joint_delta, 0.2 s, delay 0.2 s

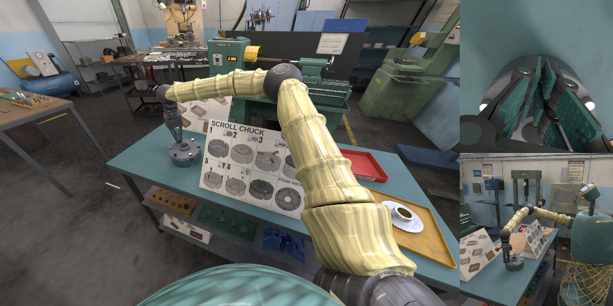R joints 111 19 64 78 -66 -77 -125, 862 -10 86, 0 -1 -100, -5 -100 1, 5. Torso joints 557. Base. Head -20 40. Camera 130 -30 555, 72 -27 -64, -35 -94 0

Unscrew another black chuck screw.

R494501509499494498383513 B500500500
